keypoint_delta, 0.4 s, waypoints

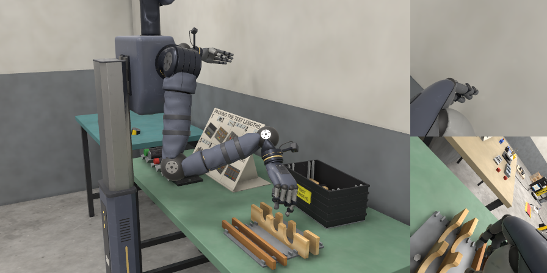R 228 523 1099, -14 99 -8, 47 0 -88, 21, tips 15 21 124, 15 72 126, 6 43 74, -10 40 66, -21 39 59. L 111 127 1977, 92 24 -30, -31 1 -95, 96, tips 15 12 123, 21 -106 124, 4 -106 125, -13 -107 122, -28 -104 102. Base. Camera 637, 0 26 97, 100 1 0

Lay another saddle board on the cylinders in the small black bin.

R502560500499501505502500497t500500500i500500500m500500500r500500499l500500500 L500500499
